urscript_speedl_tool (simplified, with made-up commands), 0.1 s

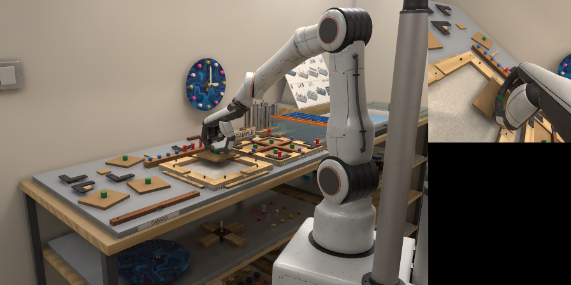R 5 416 1376, -3 100 3, -80 -4 60, 2, tips 24 49 154, 26 82 156, 9 64 89, -14 60 79, -31 60 72. Base. Camera 1312, 0 26 96, 100 1 0

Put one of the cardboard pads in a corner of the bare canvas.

speedl(in_tool([-0.003, 0.003, 0.033, 0.00, -0.01, 0.15]), a=5)
rq_move(255)
set_thumb([0.000, 0.000, 0.000])
set_index([0.000, 0.000, 0.000])
set_middle([0.000, 0.000, 0.000])
set_ring([0.000, 0.000, 0.000])
set_little([0.000, 0.000, 0.000])
set_base([0.000, 0.000, 0.00])
